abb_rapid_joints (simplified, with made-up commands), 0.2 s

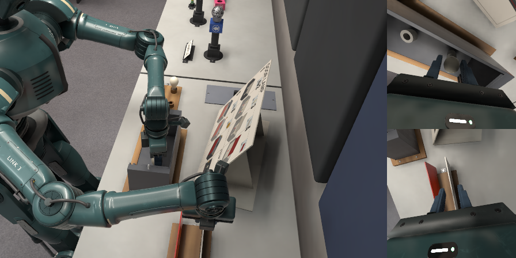R joints 74 37 -53 54 -96 100 -77, 590 -302 159, -1 35 -94, 100 1 -1, 30. L joints 78 6 -90 85 -101 88 94, 428 -52 65, 0 0 -100, 25 -97 0, 43. Torso joints 428. Base. Camera 573 -832 927, -4 74 -67, 99 10 5
T_ROB_R: MoveAbsJ [73.8,37.5,-52.8,54.0,-96.1,99.8,-77.1], v10, fine, tool0;
T_ROB_R: g_MoveTo 29.8;
T_ROB_L: MoveAbsJ [78.4,5.5,-90.3,84.8,-101.4,87.5,94.1], v10, fine, tool0;
T_ROB_L: g_MoveTo 43.4;
Set_torso [427.7];
Set_base [0.0,0.0,0.0];

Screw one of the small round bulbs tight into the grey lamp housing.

T_ROB_L: MoveAbsJ [78.3,5.6,-90.2,84.8,-101.5,87.6,95.2], v10, fine, tool0;
Set_base [-0.1,0.0,0.0];
